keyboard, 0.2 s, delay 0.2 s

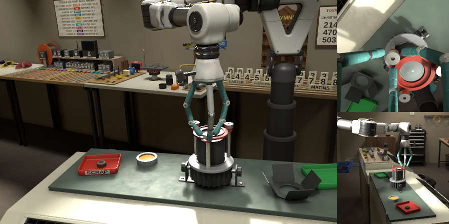R 90 326 776, 0 100 0, -1 0 100, 33, tips 0 -23 200, 20 12 199, -19 12 199. Base. Camera 1364, -2 32 95, 100 5 0

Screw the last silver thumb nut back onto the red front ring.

> f1 w1 x9 thumb 0 5 0 index -4 -2 0 middle 4 -3 0
